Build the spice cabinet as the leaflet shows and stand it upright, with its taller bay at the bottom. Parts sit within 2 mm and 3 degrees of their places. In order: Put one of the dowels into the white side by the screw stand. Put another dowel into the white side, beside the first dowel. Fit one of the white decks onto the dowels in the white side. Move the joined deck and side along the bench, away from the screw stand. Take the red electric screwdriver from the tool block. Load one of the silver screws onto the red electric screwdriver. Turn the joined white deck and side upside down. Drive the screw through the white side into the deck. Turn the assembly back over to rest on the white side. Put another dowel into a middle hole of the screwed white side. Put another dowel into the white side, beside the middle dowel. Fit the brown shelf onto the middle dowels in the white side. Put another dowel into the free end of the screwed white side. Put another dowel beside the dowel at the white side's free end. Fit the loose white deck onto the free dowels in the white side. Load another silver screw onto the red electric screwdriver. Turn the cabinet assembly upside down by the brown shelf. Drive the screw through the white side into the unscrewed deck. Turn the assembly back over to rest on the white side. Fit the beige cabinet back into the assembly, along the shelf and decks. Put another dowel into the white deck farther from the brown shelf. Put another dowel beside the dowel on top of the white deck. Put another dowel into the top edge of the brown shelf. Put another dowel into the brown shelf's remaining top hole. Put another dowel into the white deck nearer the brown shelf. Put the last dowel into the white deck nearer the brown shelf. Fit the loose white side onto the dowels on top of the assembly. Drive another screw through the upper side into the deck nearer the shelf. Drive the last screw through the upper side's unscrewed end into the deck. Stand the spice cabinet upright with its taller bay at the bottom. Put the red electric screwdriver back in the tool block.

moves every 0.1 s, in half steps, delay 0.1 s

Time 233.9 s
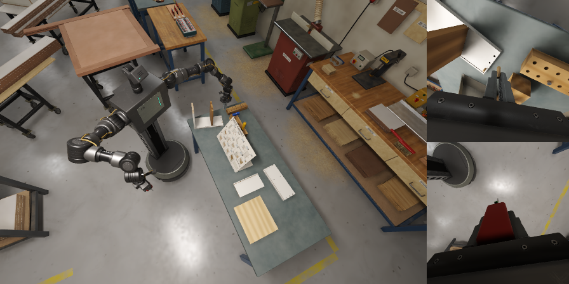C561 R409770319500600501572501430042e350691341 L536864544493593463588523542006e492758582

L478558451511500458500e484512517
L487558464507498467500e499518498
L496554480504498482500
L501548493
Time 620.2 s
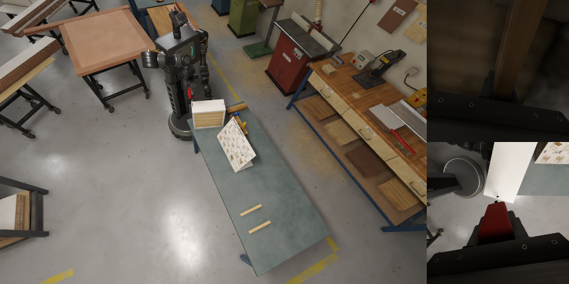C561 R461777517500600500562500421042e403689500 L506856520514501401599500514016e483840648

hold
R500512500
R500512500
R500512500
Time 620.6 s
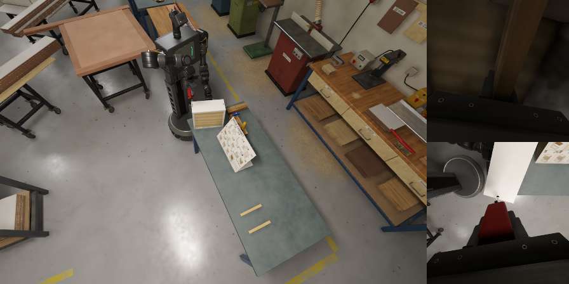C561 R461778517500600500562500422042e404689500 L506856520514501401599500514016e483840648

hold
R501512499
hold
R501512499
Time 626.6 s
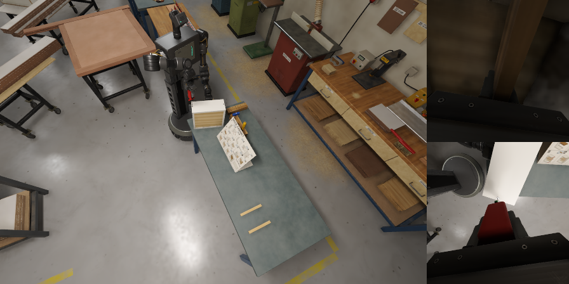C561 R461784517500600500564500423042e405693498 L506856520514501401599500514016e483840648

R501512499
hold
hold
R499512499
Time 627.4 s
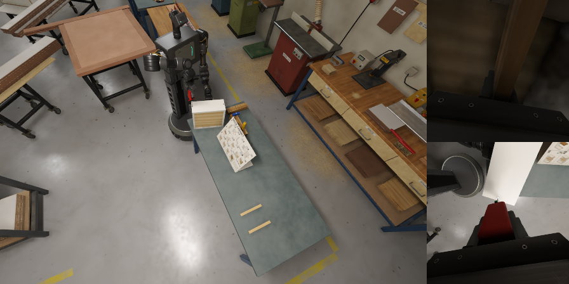C561 R461784517500600500564500423042e406693498 L506856520514501401599500514016e483840648

hold
hold
R499512499
hold
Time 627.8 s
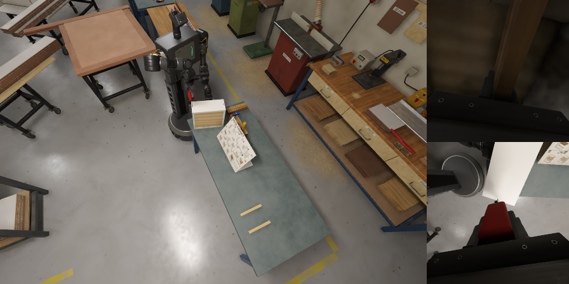C561 R461784517500600500564500423042e406693498 L506856520514501401599500514016e483840648

R501512499
R501512499
hold
hold
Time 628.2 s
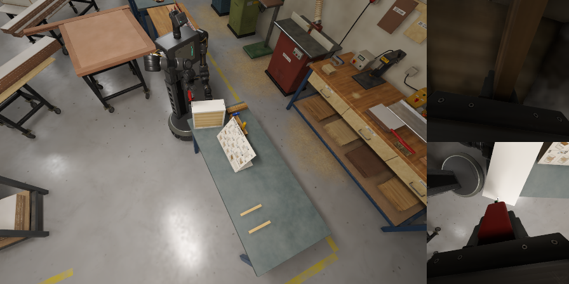C561 R461785517500600500564500423042e406693498 L506856520514501401599500514016e483840648

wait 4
R500512497
hold
R500514497
hold
hold
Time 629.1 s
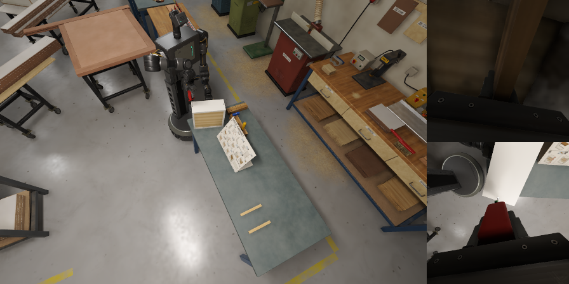C561 R461785517500600500565500424042e406693498 L506856520514501401599500514016e483840648

hold
R501512499
hold
hold
R499514499
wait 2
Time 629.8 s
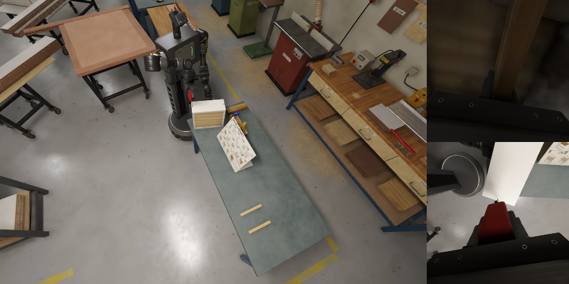C561 R461785517500600500565500424042e406693498 L506856520514501401599500514016e483840648

hold
R501492499
R500472497
R500448497
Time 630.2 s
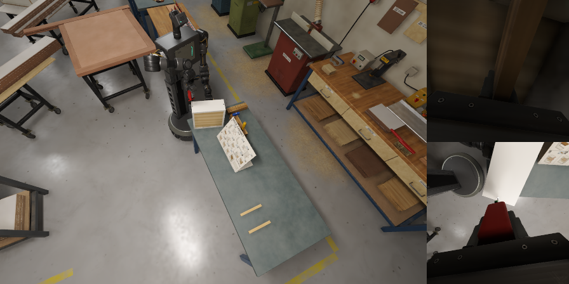C561 R461784517500600501564501423042e405693498 L506856519513501401599501513016e483840649

R501432496497510500500
R506434480497518503500
R516458465499524501500
R523476441500532500500
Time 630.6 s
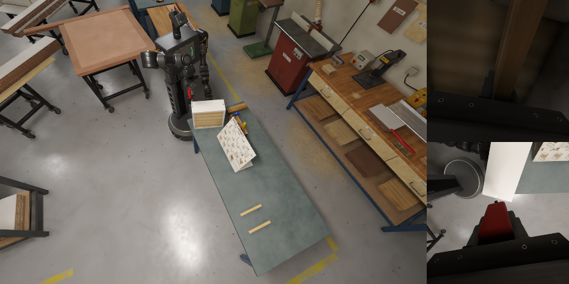C561 R463772512500600500553500415042e403689501 L506856520514501401599500514016e483840648

R526482429500536500500
R526484427500538500500e516500504
R526484429499540499500e523500506
R526482429497540500500e525502506
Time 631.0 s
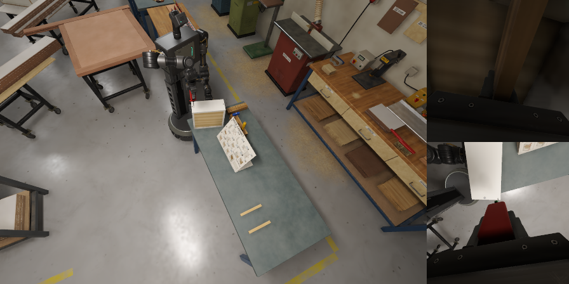C561 R468770499500600501532501405042e406689501 L506856520514501401599500514016e483840649

R526482429499540501500e531506503
R526484429500538500500e537506506
R527484431500538500500e540506509
R526486432497538500500e544504513
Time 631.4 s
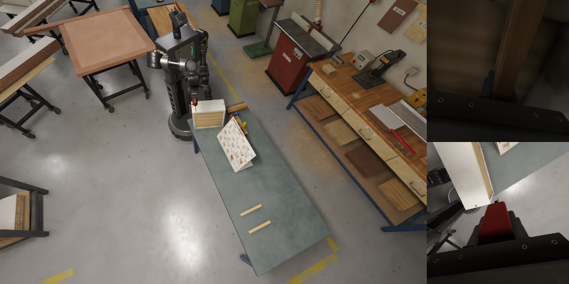C561 R473767485500600501505501400042e413690502 L506856520514501401599500514016e483840649

R523484438497536500500e547498519
R519486451499528499500e538496519
R513490465500518500500
R507494482500510500500
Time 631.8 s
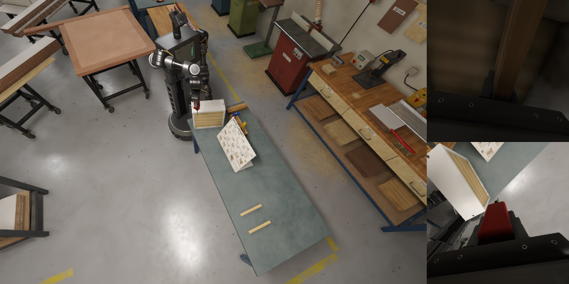C561 R477764475500600500485500401042e421691505 L506856520514501401599500514016e483840649

hold
hold
hold
hold
L501480501
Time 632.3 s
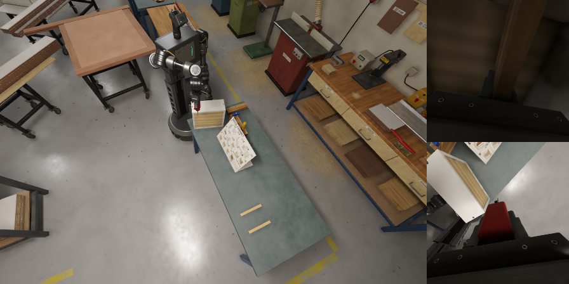C561 R477764474500600500484500401042e422691505 L506856520514501401599500514016e483840649

L500458500501500496500
L497428500502500484500
L493400499497500472500
L490382501496500462500
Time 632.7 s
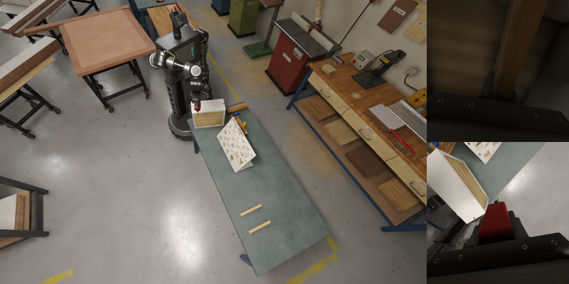C561 R478765473500600501484501401042e422691505 L506850519515505401599491514016e484840651

L487384501497502458500
L486402500499502453500
L487430499499502453500
L490450499500500452500
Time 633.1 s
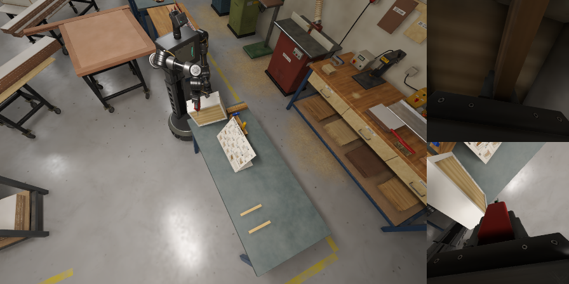C561 R477764473500600500484500401042e422691505 L504832519515504401590458512016e487840650

L489462500502502453500
L489470503503502452500
L487478504503502452500
L487484504502500451500
